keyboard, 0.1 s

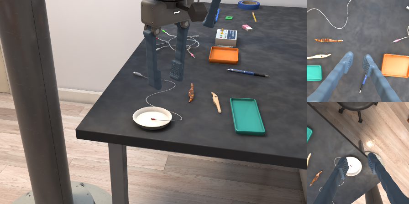R 27 313 679, 0 100 0, -75 0 -66, 44. L 169 301 1053, -23 97 6, 26 0 97, 22. Camera 487, 0 48 88, 100 0 0

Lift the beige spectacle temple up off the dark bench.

R> d12 f7 w19 e3 x15 L> d1 f4 w2 i1 q1 j2
